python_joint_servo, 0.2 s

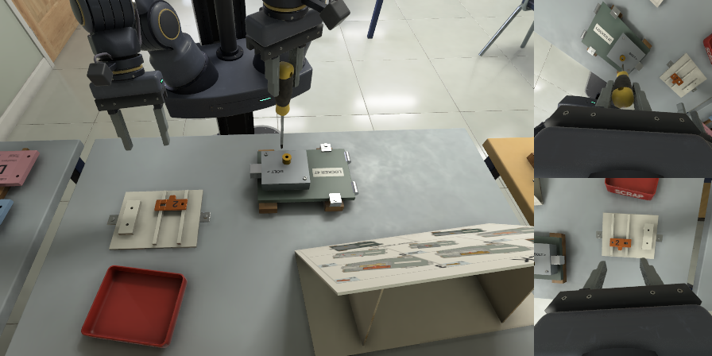R joints 38 4 46 118 140 -45 35, 430 -246 162, 38 -4 -93, -12 -99 0, 60. L joints -14 35 34 72 -33 92 -112, 463 17 259, 2 0 -100, 34 -94 1, 33. Torso joints 422. Base. Camera 870 -126 582, -56 15 -82, 28 96 -2
right.servo_j([0.659, 0.074, 0.794, 2.056, 2.452, -0.788, 0.608])
right.gripper.move(0.060)
left.servo_j([-0.251, 0.617, 0.586, 1.264, -0.583, 1.601, -1.953])
left.gripper.move(0.033)
torso.move(0.422)
base.move(0.000, 0.000, 0.000)

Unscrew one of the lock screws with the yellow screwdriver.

left.servo_j([-0.238, 0.656, 0.654, 1.274, -0.636, 1.601, -2.282])
left.gripper.move(0.024)
